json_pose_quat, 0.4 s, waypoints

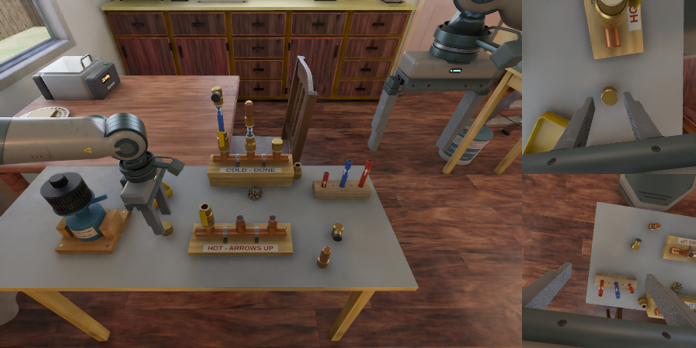R 549 -293 285, 0 0 -100, 0 100 0, 128. L 536 251 52, 0 0 -100, -100 0 0, 51. Base. Head 0 43. Camera 138 0 588, 73 0 -69, 0 -100 0
{"right": {"position": [0.549, -0.293, 0.285], "rotation": [0.000, 0.000, 1.000, 0.001], "gripper": 0.128}, "left": {"position": [0.536, 0.251, 0.052], "rotation": [0.000, -0.707, 0.707, -0.001], "gripper": 0.051}, "base": [0.000, 0.000, 0.000], "head": [-0.002, 0.751]}

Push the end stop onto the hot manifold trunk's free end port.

{"left": {"position": [0.535, 0.251, 0.021]}}
